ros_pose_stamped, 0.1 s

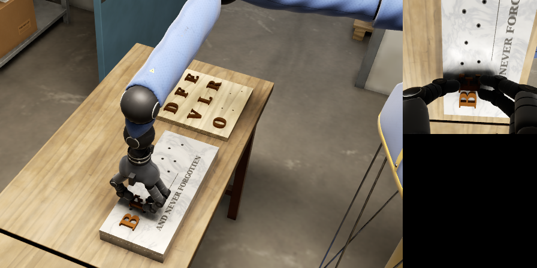R 814 14 54, 0 0 -100, -94 34 0, 35, tips 0 -30 159, 15 27 161, -15 27 161. Base. Camera 715 916 1182, -4 -73 -69, -100 -2 8
pose: {position: {x: 0.8145, y: 0.0136, z: 0.0540}, orientation: {x: -0.573, y: 0.820, z: -0.001, w: 0.000}}
gripper: {position: 0.0353}
thumb: {thumb_x: 0.0000, thumb_y: -0.0304, thumb_z: 0.1590}
index: {index_x: 0.0152, index_y: 0.0274, index_z: 0.1606}
middle: {middle_x: -0.0152, middle_y: 0.0274, middle_z: 0.1606}
base: {forward: 0.0000, left: 0.0000, turn_left: 0.000}

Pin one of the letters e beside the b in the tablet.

pose: {position: {x: 0.8147, y: 0.0138, z: 0.0496}, orientation: {x: -0.573, y: 0.820, z: -0.001, w: 0.001}}
gripper: {position: 0.0208}
thumb: {thumb_x: 0.0000, thumb_y: -0.0215, thumb_z: 0.1550}
index: {index_x: 0.0152, index_y: 0.0204, index_z: 0.1581}
middle: {middle_x: -0.0152, middle_y: 0.0205, middle_z: 0.1580}
